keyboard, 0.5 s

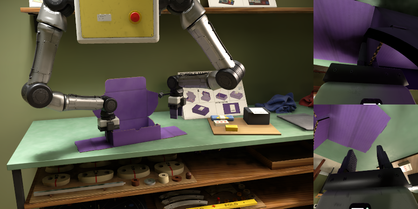R 97 441 1501, 0 100 0, 46 0 89, 54. L -238 516 1366, 0 100 0, 92 0 40, 3. Base. Camera 534, 0 25 97, 100 1 0

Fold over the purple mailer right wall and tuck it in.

R> d34 f18 w21 e20 L> x3
